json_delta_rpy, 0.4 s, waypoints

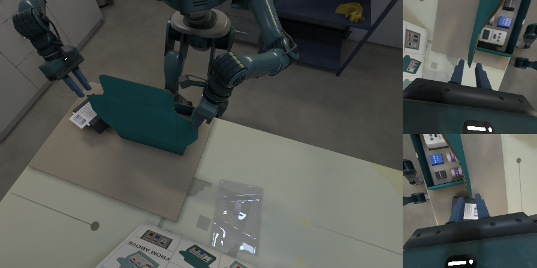R 573 -199 253, 21 34 -92, 98 -3 21, 26. L 584 187 250, 18 -33 -93, -98 1 -19, 27. Base. Camera 904 296 810, -44 -14 -89, -28 96 -1

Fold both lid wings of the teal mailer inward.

{"right": {"position": {"x": 8.4, "y": 22.5, "z": -48.9}, "rotation": {"roll": 0.1, "pitch": 0.1, "yaw": 0.0}}, "left": {"position": {"x": 6.5, "y": -18.7, "z": -41.1}, "rotation": {"roll": 0.6, "pitch": -1.6, "yaw": 0.0}}, "base": {"forward": 0.2, "left": 0.0, "turn_left": 0.0}}
